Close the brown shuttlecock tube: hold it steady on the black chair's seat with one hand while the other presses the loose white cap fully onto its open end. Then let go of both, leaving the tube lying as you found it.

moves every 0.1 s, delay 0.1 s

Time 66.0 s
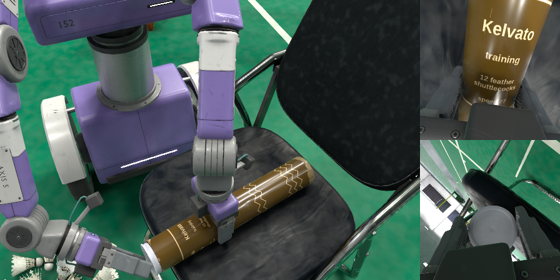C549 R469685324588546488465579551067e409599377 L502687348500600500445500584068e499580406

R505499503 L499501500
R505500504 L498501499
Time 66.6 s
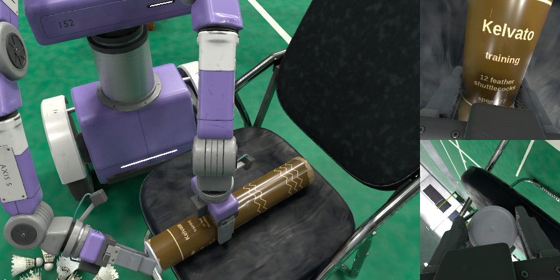C549 R471685325588546488466579551067e409597376 L502687348500600500446500584068e499581406

R509500510 L488503494499500502500
R510500511 L487503493498500502500
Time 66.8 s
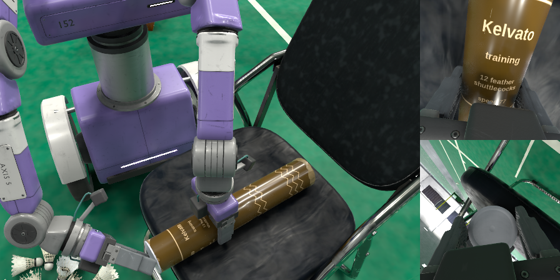C549 R470684325587547487465579551067e409597376 L502687347500600500446500584068e499582406

R511500512501496498500 L486504492
hold
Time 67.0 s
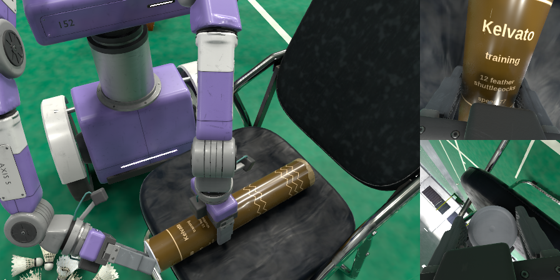C549 R470685325587547487465579550067e409596375 L501687347500600501447500585068e498582406

R512500511
R511500509502496498500 L490503495
